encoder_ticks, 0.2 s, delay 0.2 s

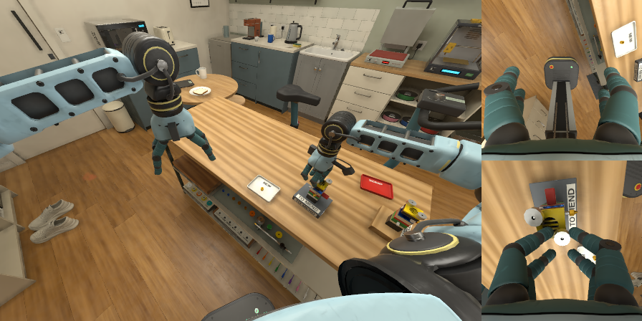R joints 23 91 -30 117 -94 84 101, 381 -407 138, 0 -2 -100, -28 96 -2, 20, tips 19 -19 131, 19 17 131, -19 17 131, -19 -17 131. L joints 110 13 -90 82 -71 97 -20, 457 -2 312, 0 0 -100, 0 -100 0, 112, tips 19 66 131, 19 -66 131, -19 -66 131, -19 66 131. Torso joints 704. Base. Camera 127 -30 607, 66 -25 -71, -35 -94 0
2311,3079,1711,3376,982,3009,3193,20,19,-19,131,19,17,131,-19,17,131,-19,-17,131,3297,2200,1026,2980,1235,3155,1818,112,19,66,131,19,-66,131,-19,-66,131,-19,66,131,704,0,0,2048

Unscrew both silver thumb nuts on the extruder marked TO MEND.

2306,3078,1704,3372,987,2991,3188,0,19,9,118,19,-20,107,-19,-20,108,-19,20,108,3298,2198,1026,2975,1235,3157,1815,112,19,66,131,19,-66,131,-19,-66,131,-19,66,131,704,0,0,2048
